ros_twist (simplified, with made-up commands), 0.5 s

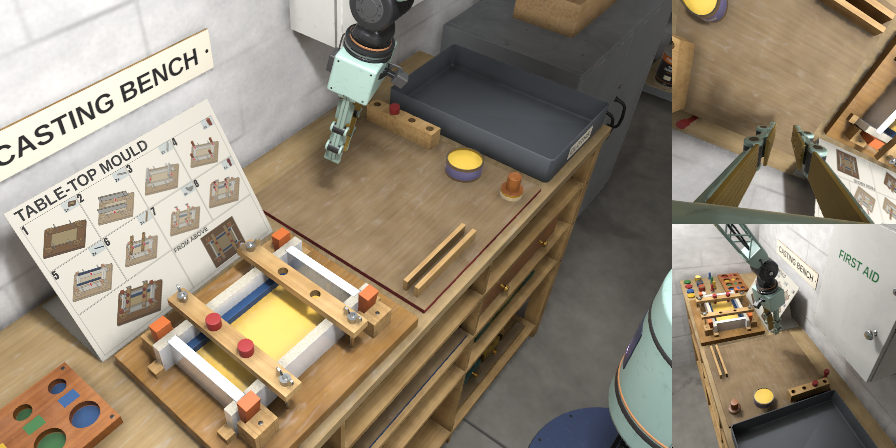R 785 157 170, 22 7 -97, -32 95 0, 32. Camera 85 977 996, 47 -54 -70, -76 -65 0

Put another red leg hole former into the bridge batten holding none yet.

twist: {linear: {x: 0.056, y: -0.226, z: -0.013}, angular: {x: 0.03, y: -0.05, z: -0.17}}
gripper: {position: 0.032}
